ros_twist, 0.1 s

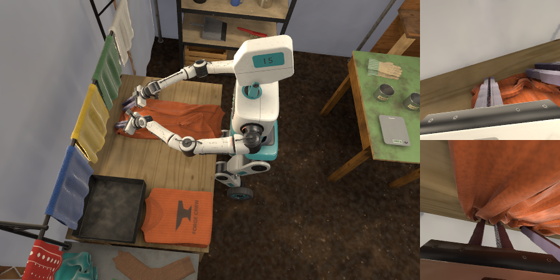R 796 -64 821, 77 19 -61, -25 97 0, 26. L 806 72 820, 78 -16 -61, -21 -98 0, 4. Base. Camera 264 866 2304, -1 -46 -89, -99 -9 6

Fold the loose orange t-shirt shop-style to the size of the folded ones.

right_twist: {linear: {x: 0.003, y: -0.004, z: 0.001}, angular: {x: 0.03, y: -0.02, z: 0.01}}
right_gripper: {position: 0.016}
left_twist: {linear: {x: 0.002, y: -0.005, z: -0.001}, angular: {x: -0.01, y: -0.02, z: 0.00}}
left_gripper: {position: 0.006}
cmd_vel: {linear: {x: 0.000, y: 0.000}, angular: {z: 0.00}}
